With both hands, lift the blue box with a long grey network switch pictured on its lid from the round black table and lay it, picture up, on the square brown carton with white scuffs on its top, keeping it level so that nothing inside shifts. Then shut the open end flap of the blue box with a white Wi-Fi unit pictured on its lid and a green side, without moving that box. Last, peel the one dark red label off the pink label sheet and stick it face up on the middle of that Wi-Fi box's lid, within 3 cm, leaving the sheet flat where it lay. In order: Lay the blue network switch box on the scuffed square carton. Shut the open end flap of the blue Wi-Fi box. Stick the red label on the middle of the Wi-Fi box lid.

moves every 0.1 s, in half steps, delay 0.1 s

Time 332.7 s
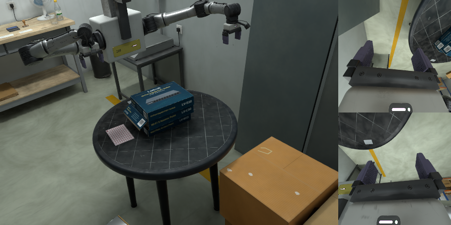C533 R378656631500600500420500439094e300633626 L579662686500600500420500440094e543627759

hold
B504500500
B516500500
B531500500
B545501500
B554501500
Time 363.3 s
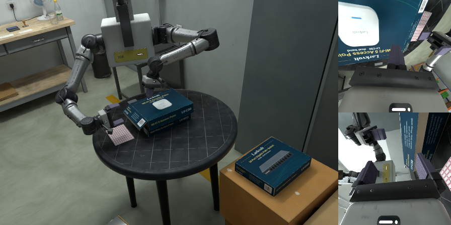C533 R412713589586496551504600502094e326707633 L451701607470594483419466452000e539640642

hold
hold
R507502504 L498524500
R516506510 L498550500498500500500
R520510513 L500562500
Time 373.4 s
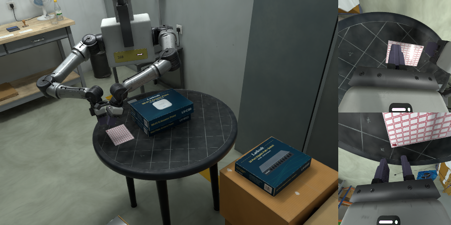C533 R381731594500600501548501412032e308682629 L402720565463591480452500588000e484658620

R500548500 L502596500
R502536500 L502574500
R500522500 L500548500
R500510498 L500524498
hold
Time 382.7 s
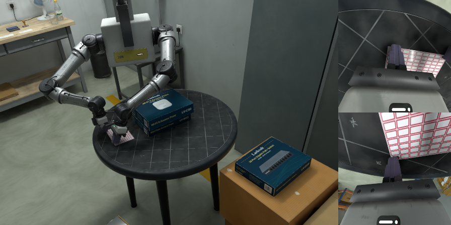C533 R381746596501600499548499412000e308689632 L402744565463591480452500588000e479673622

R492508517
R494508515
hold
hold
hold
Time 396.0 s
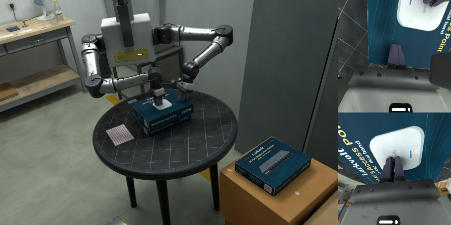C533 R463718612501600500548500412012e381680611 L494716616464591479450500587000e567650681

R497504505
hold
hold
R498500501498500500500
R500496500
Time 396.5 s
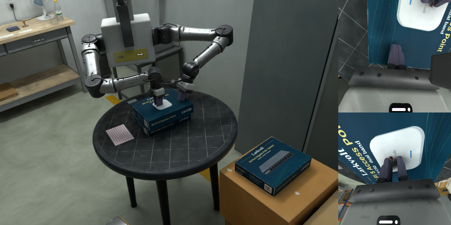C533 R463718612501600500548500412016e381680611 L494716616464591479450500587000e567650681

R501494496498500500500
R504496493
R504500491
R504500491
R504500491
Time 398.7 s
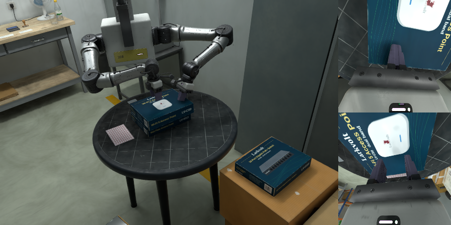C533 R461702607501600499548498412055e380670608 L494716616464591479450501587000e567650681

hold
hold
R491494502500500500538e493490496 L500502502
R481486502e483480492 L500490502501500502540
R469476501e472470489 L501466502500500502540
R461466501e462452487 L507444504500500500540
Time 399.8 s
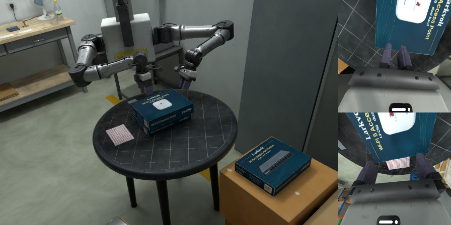C533 R447690608502600499548498412094e365658604 L501696620463590478450500586024e570645692

R451458501 L544430524500500500540
R452460501 L533448518502500500540
R459466501e462470504 L522468511502500500540
R471476500e472464504 L509486504500500500534
R484486498e481468504 L502496500
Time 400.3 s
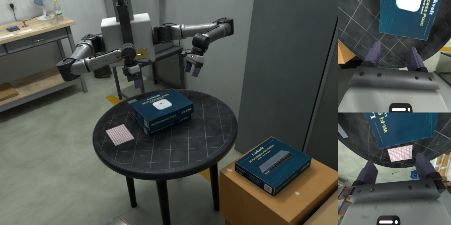C533 R434679608502600499548498412094e353648604 L511680626463590479450500586069e572644705

hold
hold
hold
R500500500
hold
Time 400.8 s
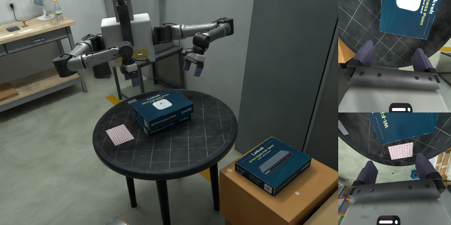C533 R432677608501600499548498412094e350644605 L512680626463590478450500586094e572644705

hold
hold
hold
hold
hold
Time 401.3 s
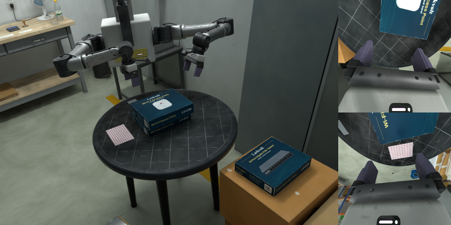C533 R432677608501600499548499412094e350644605 L512680626463590478450500586094e572644705

hold
hold
hold
hold
hold
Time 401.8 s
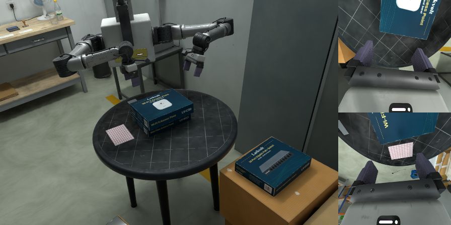C533 R432677608501600499548499412094e350644605 L512680626463590478450500586094e572644705

done
